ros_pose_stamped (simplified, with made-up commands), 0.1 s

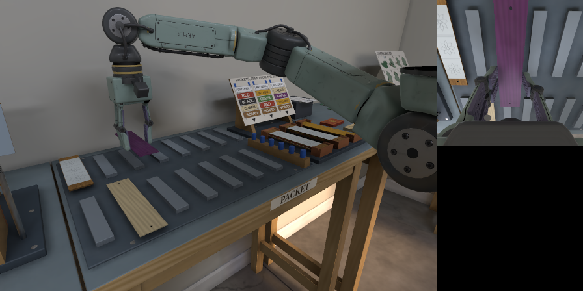R 727 267 64, 1 1 -100, 1 -100 -1, 45. Base. Camera 151 440 260, 75 -55 -36, -59 -80 -1
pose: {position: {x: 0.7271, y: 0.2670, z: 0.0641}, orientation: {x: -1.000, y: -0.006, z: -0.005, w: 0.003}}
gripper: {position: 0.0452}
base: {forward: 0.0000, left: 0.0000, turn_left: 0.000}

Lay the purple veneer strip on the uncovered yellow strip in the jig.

pose: {position: {x: 0.7069, y: 0.2146, z: 0.0680}, orientation: {x: -1.000, y: -0.006, z: -0.001, w: 0.000}}
gripper: {position: 0.0394}
base: {forward: -0.0001, left: 0.0002, turn_left: 0.000}
